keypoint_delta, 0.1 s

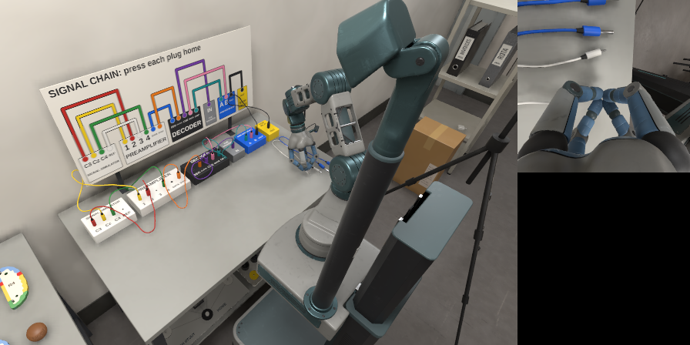R 248 909 984, 29 88 -37, -18 -33 -93, 4, tips 0 -14 155, 10 0 153, 0 9 153, -14 0 155. Base. Camera 965, 4 70 72, 100 -6 0

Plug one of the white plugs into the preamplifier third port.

R460465465482509515485515522t500513494i484500490m500484491r520500489 B500500500
